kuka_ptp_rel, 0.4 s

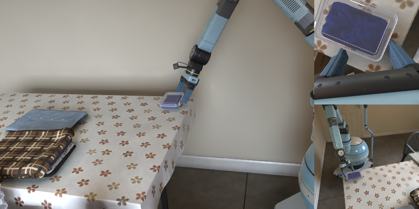R joints -28 38 13 114 -119 -11 -99, 648 463 808, 12 47 -87, 97 -23 2, 88. Camera -700 1241 1460, 83 -39 -40, -47 -88 -10

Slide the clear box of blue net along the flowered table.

PTP_REL {A1 -12.07, A2 1.66, A3 -6.64, A4 -5.07, A5 -1.65, A6 -1.14, A7 9.54}
